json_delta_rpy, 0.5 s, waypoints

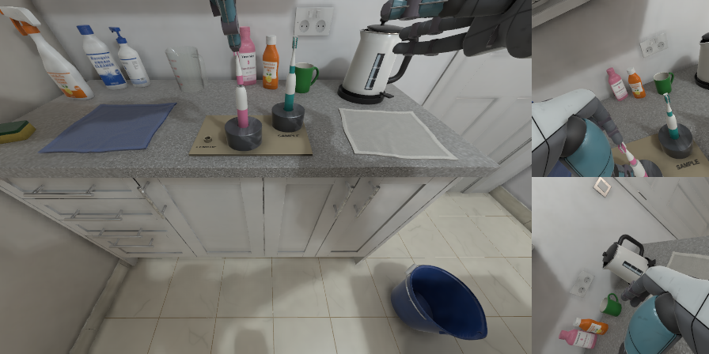R 648 -216 264, 65 74 -17, 67 -66 -33, 119, tips 21 -14 152, 30 130 154, 6 130 155. L 652 68 255, 9 -16 -98, -98 -17 -7, 20, tips 21 -30 153, 23 -86 154, 8 -54 93. Base. Camera 259 2 308, 68 2 -73, 2 -100 0

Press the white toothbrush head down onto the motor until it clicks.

{"right": {"position": {"x": 0.8, "y": 0.0, "z": -0.5}, "thumb": {"thumb_x": 0.0, "thumb_y": 0.1, "thumb_z": 0.0}}, "left": {"position": {"x": -1.2, "y": 0.0, "z": -18.0}, "rotation": {"roll": 0.0, "pitch": 0.4, "yaw": 0.0}, "thumb": {"thumb_x": -0.1, "thumb_y": -0.1, "thumb_z": 0.0}, "index": {"index_x": -0.9, "index_y": 0.2, "index_z": 0.8}, "middle": {"middle_x": -0.4, "middle_y": 0.0, "middle_z": -0.7}}, "base": {"forward": -0.1, "left": 0.0, "turn_left": 0.0}}
